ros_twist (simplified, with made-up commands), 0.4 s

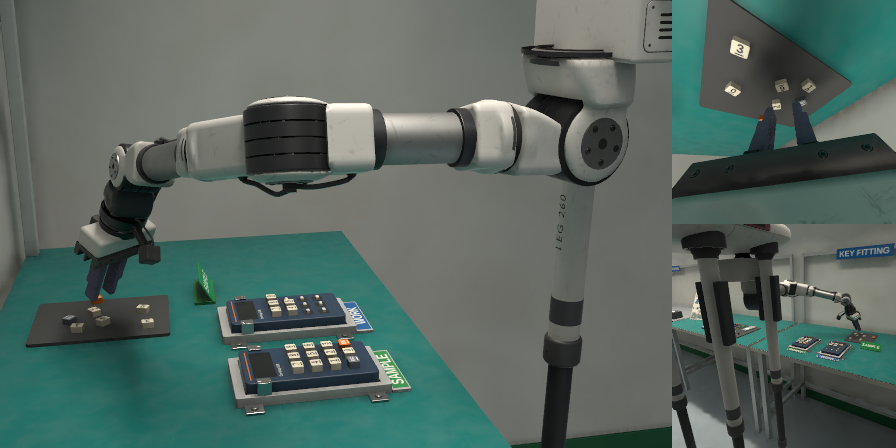R 788 -404 65, 26 -36 -90, 79 61 -1, 24. Base. Camera 844 863 508, -32 -91 -27, -94 33 0

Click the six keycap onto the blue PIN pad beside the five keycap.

twist: {linear: {x: 0.006, y: -0.002, z: -0.027}, angular: {x: 0.00, y: 0.00, z: 0.03}}
gripper: {position: 0.024}
cmd_vel: {linear: {x: 0.000, y: 0.000}, angular: {z: 0.000}}
